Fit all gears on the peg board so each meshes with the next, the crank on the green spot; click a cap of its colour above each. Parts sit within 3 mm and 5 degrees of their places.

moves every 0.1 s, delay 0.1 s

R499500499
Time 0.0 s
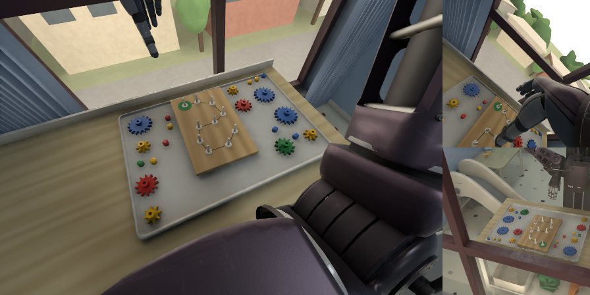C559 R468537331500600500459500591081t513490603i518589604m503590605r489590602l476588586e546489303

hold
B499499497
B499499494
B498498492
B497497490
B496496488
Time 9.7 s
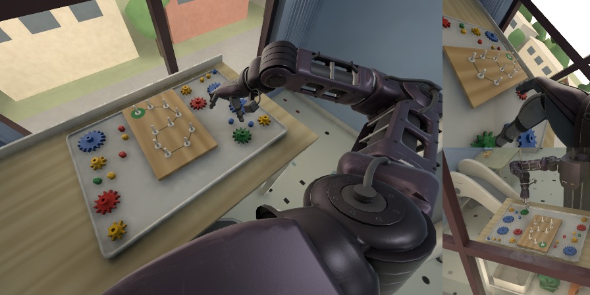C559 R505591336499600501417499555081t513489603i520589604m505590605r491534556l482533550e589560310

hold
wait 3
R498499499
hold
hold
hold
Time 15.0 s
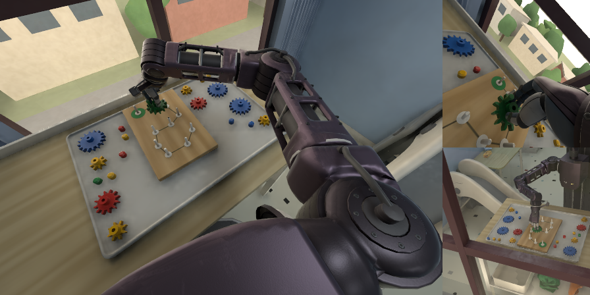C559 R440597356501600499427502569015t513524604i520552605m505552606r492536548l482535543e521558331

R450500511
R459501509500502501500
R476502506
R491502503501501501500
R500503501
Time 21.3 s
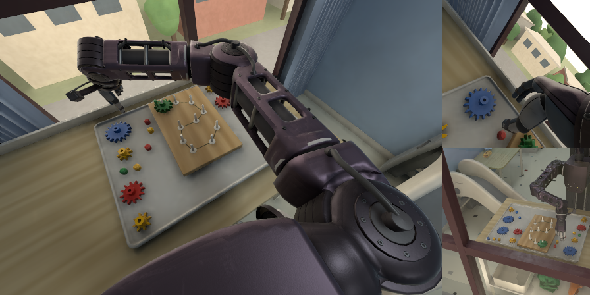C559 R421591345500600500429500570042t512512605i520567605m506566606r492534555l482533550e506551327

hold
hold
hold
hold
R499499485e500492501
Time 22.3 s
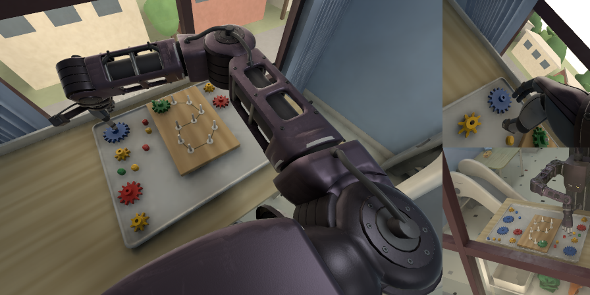C559 R420593327499600500428499569042t512512605i520567605m506566606r492534555l482533550e504545327

R498538471499499499500
R499536485
R500526495500499500500
R500513498
hold
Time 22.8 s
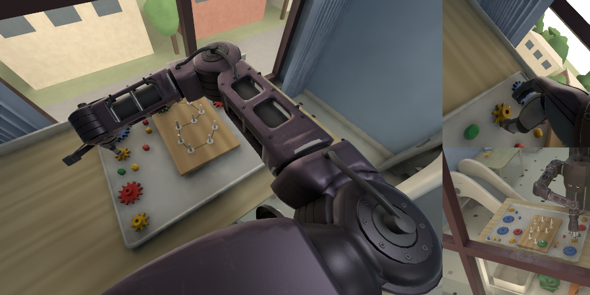C559 R419608317500600500427500568042t512512605i520567605m506566606r492534555l482533550e500550324

hold
hold
R501504500t500505500i500495500m499494500
R501508500
R501511500t500505500i500495500m500494499
R501511499t500505500i500495500m500494500
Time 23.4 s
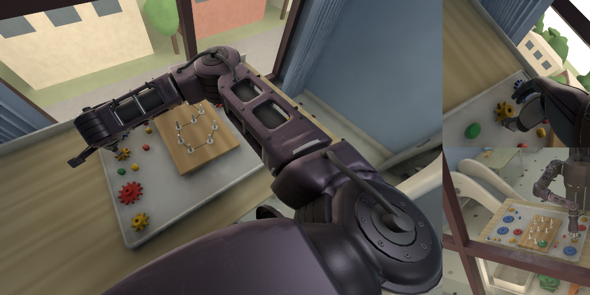C559 R420611317500600500427500568033t513516605i520562605m505561606r492534555l482533550e500553324

R501509499t500505500i500495500m500494500
R500506499t500505500i500495500m500495500
Rt500505500i500495500m500494500
Rt500505500i500495500m500494500
Rt500505500i500495500m500494500
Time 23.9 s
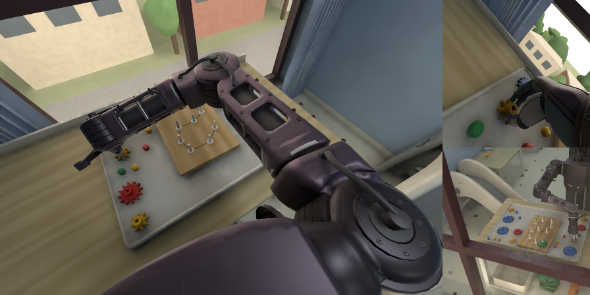C559 R420614317500600500427500568020t513522605i520555605m505553606r492534555l482533550e500555324

Rt500500499i500495500m500500499
Rt500500499i500494500
Rt500507498i499498499m500496498
Rt501513497i499498498m500493498r500500499l500500498
R501492500t501509499i499500499m500495499r500500497
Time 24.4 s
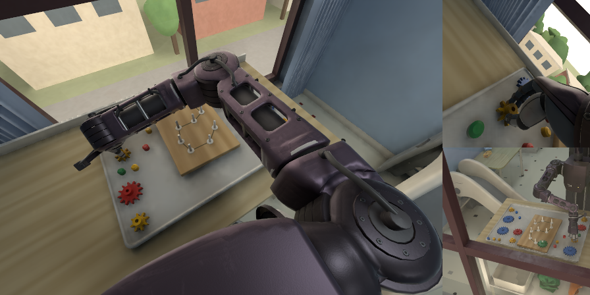C559 R420614317500600500427500568016t512522604i520551606m505551605r492534555l482533550e500555324

R502479503500501500500t501509498i500498499
R508468512500502500500i499496499m500495498l501500498e510478506
R516464525500503500500t500509498m500494498r500500498
R524467537500503500500r500500498l501500498
R528475545500504500500r500500498l500500498
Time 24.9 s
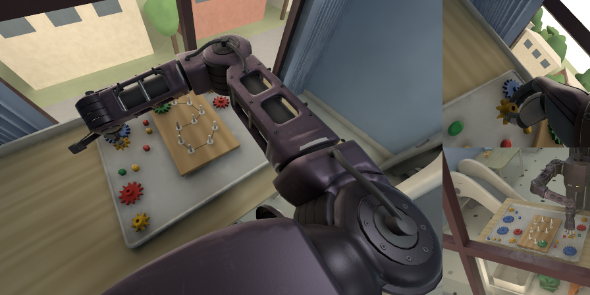C559 R425601326500600500429500570016t513523605i520552605m506551606r492534551l483533547e507547328

R530483548500504500500t500510498r500500498
R531489549500504500500l500501498e533491508
R531492550500503500500t500511497m499493497r499501498e534495507
R531494551501503500500e531497505
R532497550501504499500t500512497i500495499l500501499
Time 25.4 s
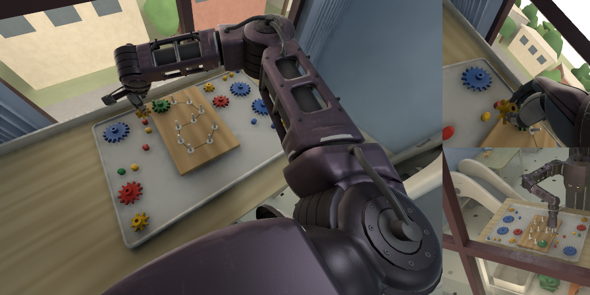C559 R441595351499600500433500575015t513524605i520552605m505551606r492534548l482534544e524543332

R532500550500504499500r500501499
R529501546500504500500l500501499
R524505539501503500500t499512497r500501499
R516506526501502500500
R507504512
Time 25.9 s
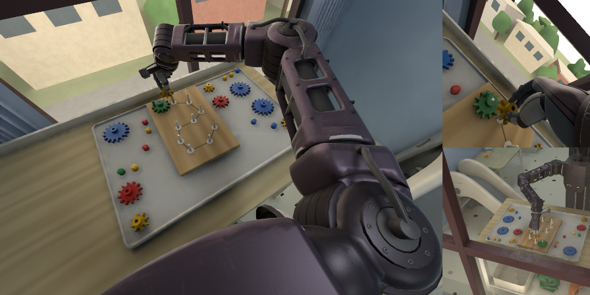C559 R453596371500600500438500578015t513524605i521552605m505551606r492535547l482535543e532545333

R501502502
R500502498
R500502498
hold
hold
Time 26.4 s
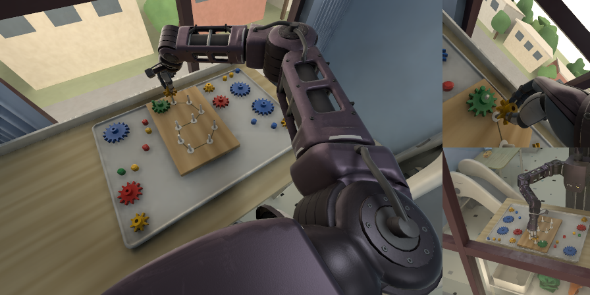C559 R454597373500600500438500578015t513524605i521551605m505551606r492536547l482535543e533546333

R499499499
hold
R499499499500499500500t500512497m500492496r500501500
R500501499500495500500
R501503499500490500500
R501506499500492500500
R500507499500496500500
R499507498
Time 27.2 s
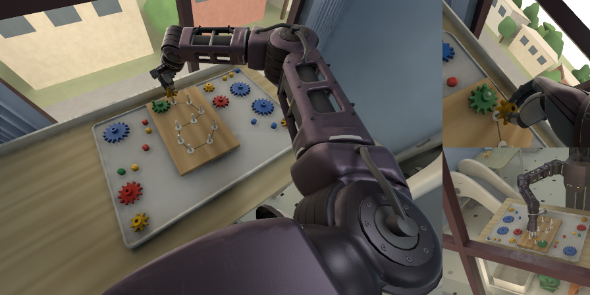C559 R455599373500600500431500572015t513523605i521551605m506551605r492536547l482535543e534548333

R499505498
hold
hold
hold
R499506499
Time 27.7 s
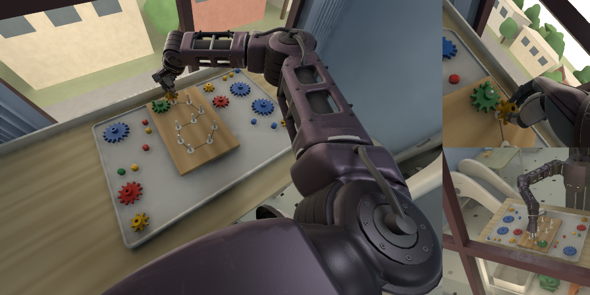C559 R455601373500600500430500572015t513523605i521551605m506551605r492536547l482535543e534549333

R499513499e498503500
R500516499
R500513499
R500510499
R500507499
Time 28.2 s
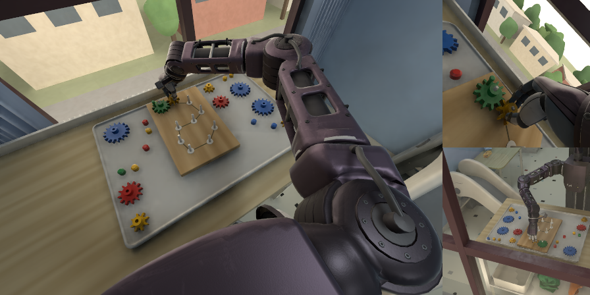C559 R455608373500600500430500572015t513523605i521551605m506550605r492536547l482535543e533552333

Rt501512497
R500501499
hold
hold
R499499499t500506499i499498500m500496499
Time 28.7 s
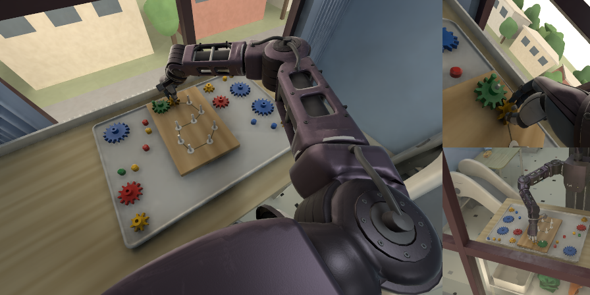C559 R455609373500600500430500572015t513523605i521551605m506550605r492536547l482535543e533552333

Rt499500500i500499500m500500501
R499498499t500498500i500502500m500502500
R500497499t500496500i500504500m500504500
R500488499t500491499i501512499m500512499r500500501l500500501
R503480500500501500500t500489499i500514499m500515499r500500503l500498504
R516479505500503500500t500493500i499511500m500511500r500499503l500499503
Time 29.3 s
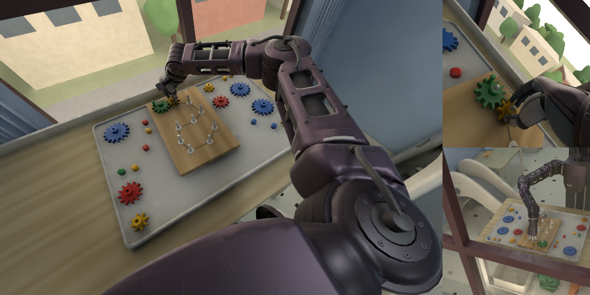C559 R455606373500600500430500572030t513516605i521559605m506559605r492536548l482535543e534550333

R532485510500506500500i499505500r500498506l501498504
R545491515500508500500l500500502
R552494517500509500500r500500503
R553497518500509500500r500500502l500500501e537496494
R554498518500509499500l500500501e536494492
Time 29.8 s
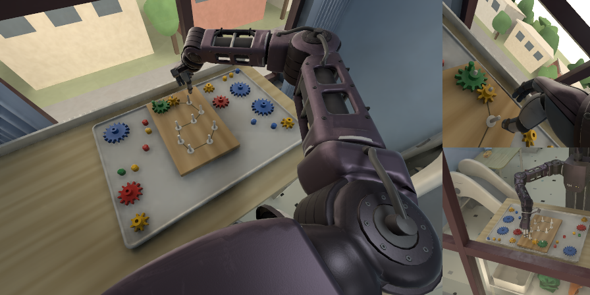C559 R471600379500600500438500579043t513511605i520567605m506567605r492534554l482534548e546549332

R554499518500509499500t500501499
R554499518500509500500l500500501
R554501518500510500500l501499501
R554503518500510499500l501499501
R553506518501510499500
